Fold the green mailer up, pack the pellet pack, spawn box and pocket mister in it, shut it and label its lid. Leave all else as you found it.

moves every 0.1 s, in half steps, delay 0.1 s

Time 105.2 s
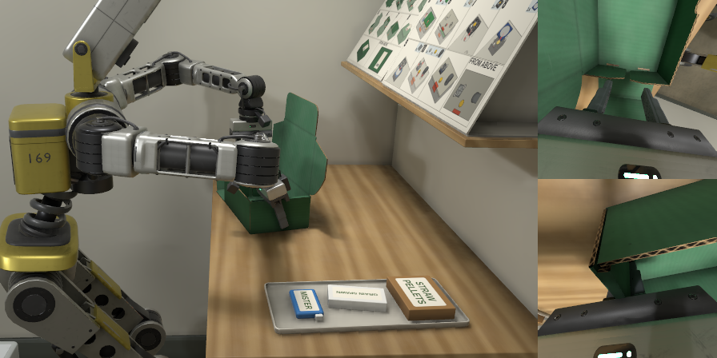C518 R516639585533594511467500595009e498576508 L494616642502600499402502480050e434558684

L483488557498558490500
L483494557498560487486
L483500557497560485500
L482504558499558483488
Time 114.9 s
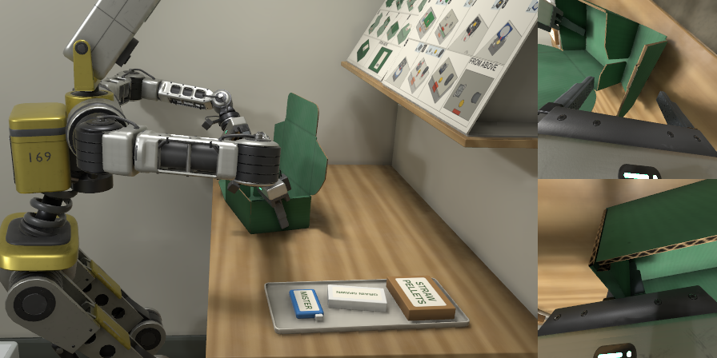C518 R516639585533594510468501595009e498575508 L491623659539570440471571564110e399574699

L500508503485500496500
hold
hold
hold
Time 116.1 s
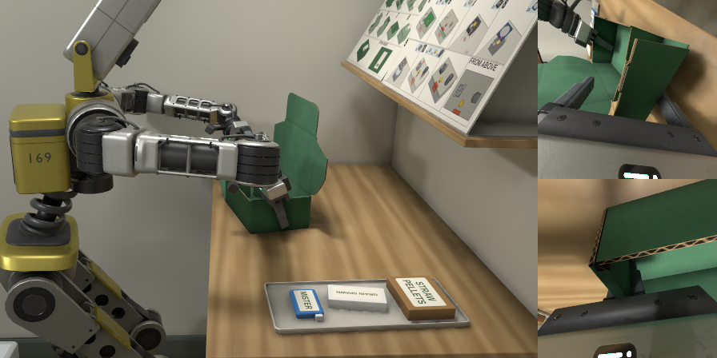C518 R516639585533594510468501595009e498575508 L494619649536550421481586546110e403584697

L514466459
L515474455500500500490
L514490459506498502500
L513504463512496505471
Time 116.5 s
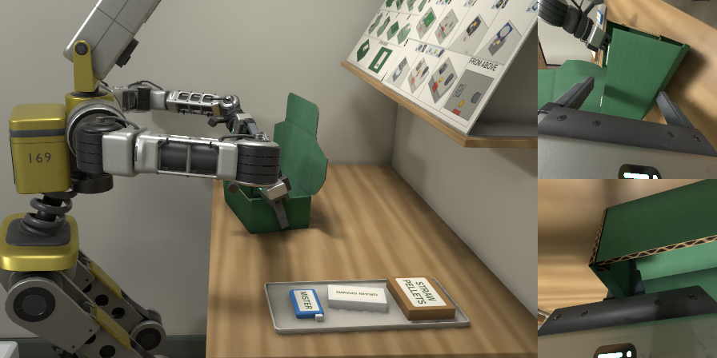C518 R516639585533594511468501595009e498575508 L497613641536551422480586548100e406583697

L507516477519494506500
L502524491522488508495
L500522497524484512500
L500514497525484514500
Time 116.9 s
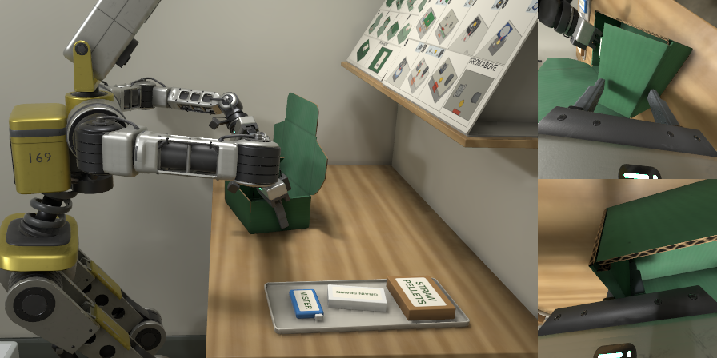C518 R516639585533594511468501595009e498575508 L498616637538564433472576558076e409580697

L501512496526488509500
L501512496529494506497
L501512493533498504500
L502510494536498501500e530472489
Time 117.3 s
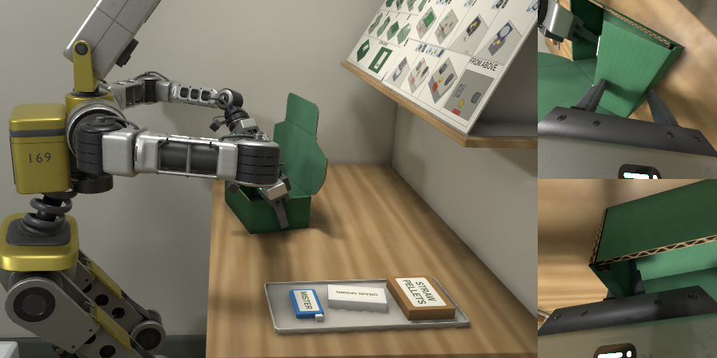C518 R516639585533594511468501595009e498575508 L498619636537579452463560571073e413575696

L502512494534500500500e532470487
L502514494534502500500e537480484
L504514495531502500500e534484484
L503512497526502501497
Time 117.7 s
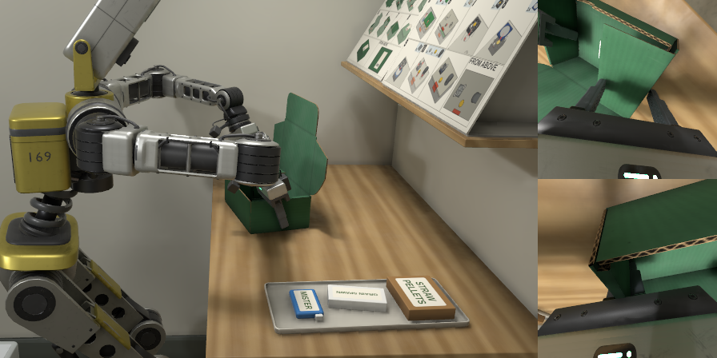C518 R516639585533594511468501595009e498575508 L499621634537589475463539584073e421570693

hold
L501502498504500501500
hold
hold
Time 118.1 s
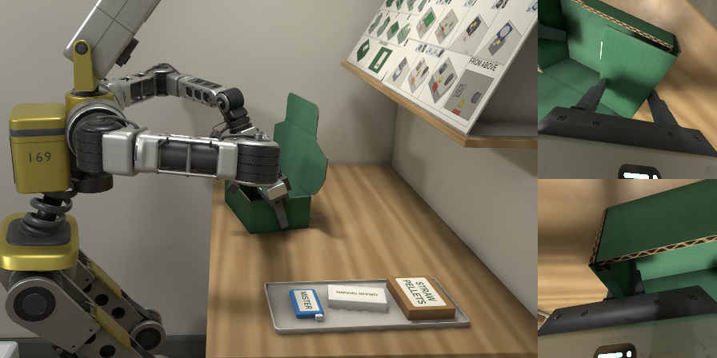C518 R516639585533594511468501595009e498575508 L499623634537592483463531588071e425568691

hold
hold
L500510500510502498497
L500522500521502497500
L499536502528502500489
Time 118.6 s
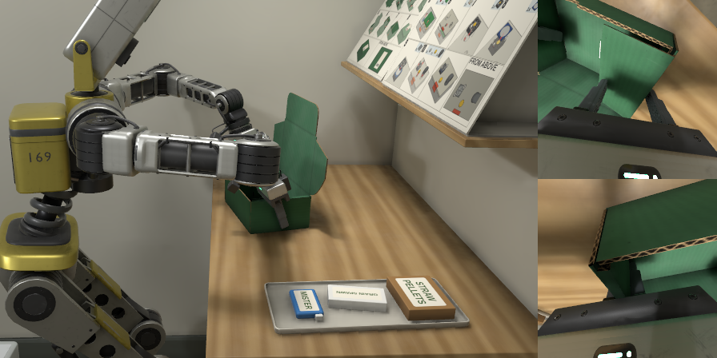C518 R516639585533594511468501595009e498575508 L499624634537592488464527589068e426568690

L498542509530504505464
L496544515528506508500
L494546510522508508490
L493540518513504506480
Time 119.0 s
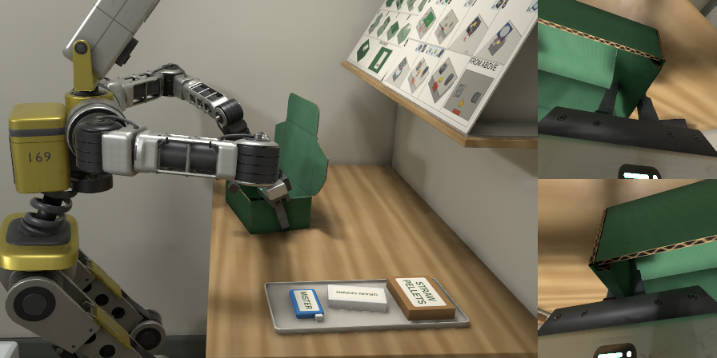C518 R517639585533594510469501595009e498575508 L498631637534594508466504594026e432567687

L492532519505502504490
L495528512499500502492
L496524507499498502495
L500516503499500502497
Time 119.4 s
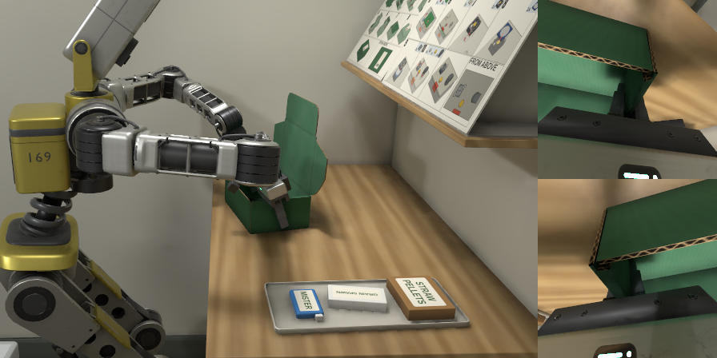C518 R516639585533594510468501595009e498575508 L497635640534594511468500595010e432568687

hold
hold
hold
hold
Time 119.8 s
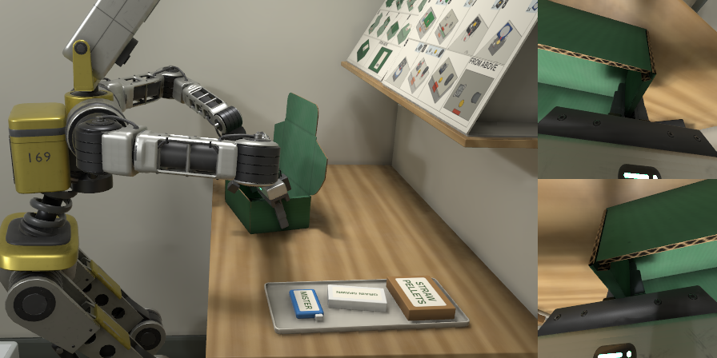C518 R516639585533594510468501595009e498575509 L497635640534594511468500595009e432569687

hold
hold
hold
hold
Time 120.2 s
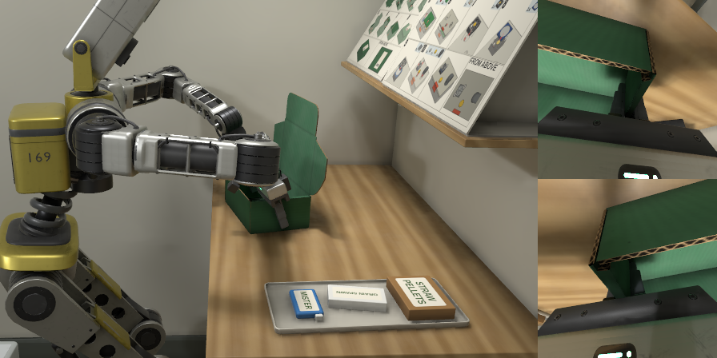C518 R516639585533594510468501595009e498575509 L497635640534594511468500595009e432569687

hold
L500524503499498502497
L500534503
L500544506497500503504
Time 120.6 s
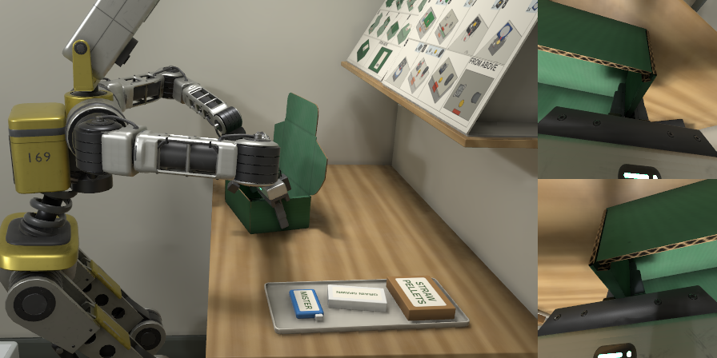C518 R516639585533594511468500595009e498575509 L497635640534593512468500595009e432569687

L499554510
L497554513498498506506
L494552516498498506504
L494544516
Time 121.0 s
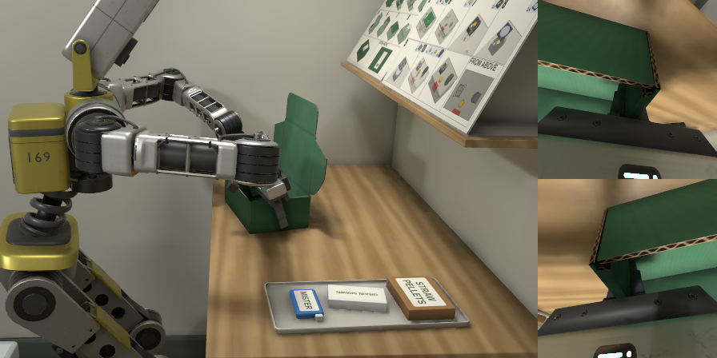C518 R516639585533594510468500595009e498575509 L497638640534593511469500595009e432570687

hold
hold
hold
hold
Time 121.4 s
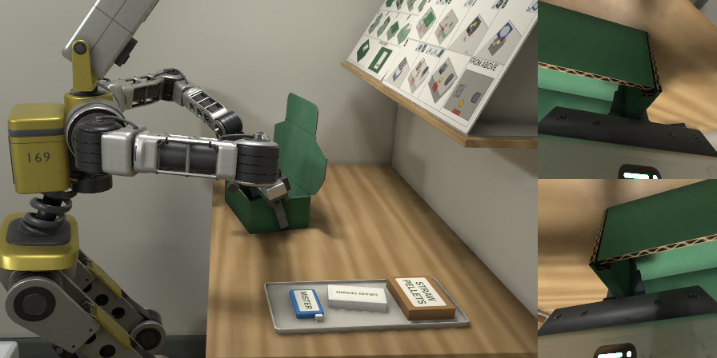C518 R516639585533594510468500595009e498575509 L497639640534593511469500595009e432570687

hold
hold
L496542517
L494542519
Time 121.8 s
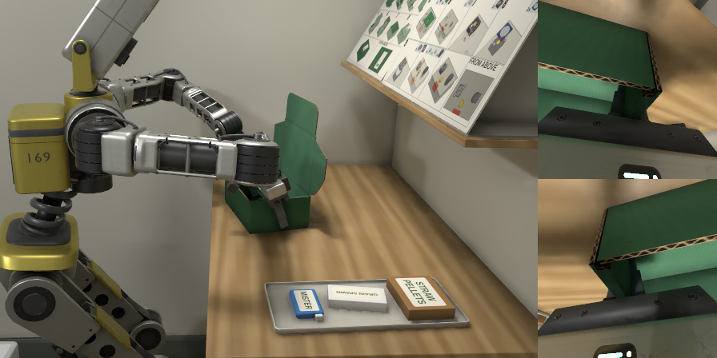C518 R516639585533594510468500595009e498575509 L497639640534593511469500595009e432571687

hold
L493544520
hold
hold
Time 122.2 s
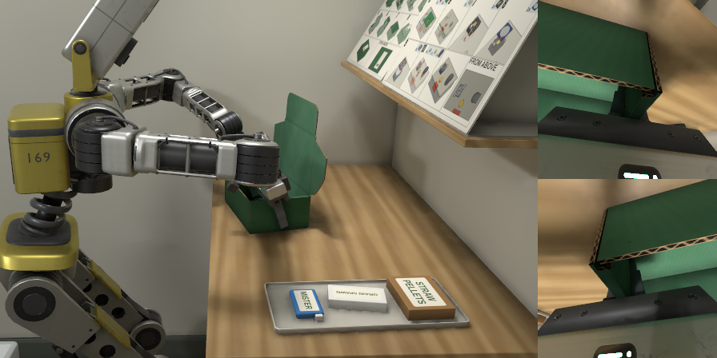C518 R516639585533594510468500595009e498575509 L497639640534594511469500595009e432571687

hold
R503502503500500500500
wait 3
R503502503500500500500 L493544520500498503500
hold
R503504503
